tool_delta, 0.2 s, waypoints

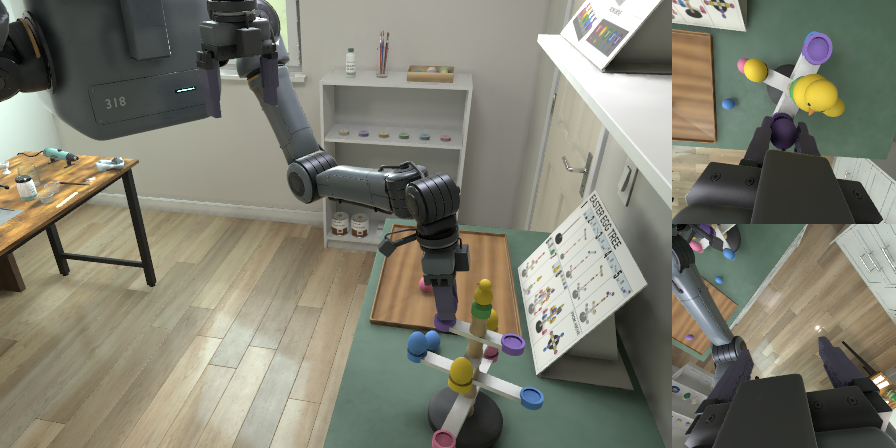R -152 215 802, 0 100 0, -76 0 -65, 94. L 190 556 714, 20 98 -6, -30 0 -95, 35. Base. Camera 816, -1 48 88, 100 1 0

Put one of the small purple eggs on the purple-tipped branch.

R500500500 L499498508500500499486 B500500500
